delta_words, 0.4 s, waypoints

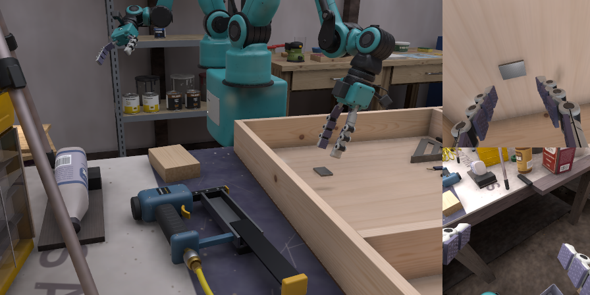R -376 194 1430, -17 51 -84, -88 31 37, 116. L 266 335 934, -33 94 -8, 23 0 -97, 58. Camera 413, 0 34 94, 100 0 0

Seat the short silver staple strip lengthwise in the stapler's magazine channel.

R right 0 tipaway 0 L left 12 down 48 ccw 1
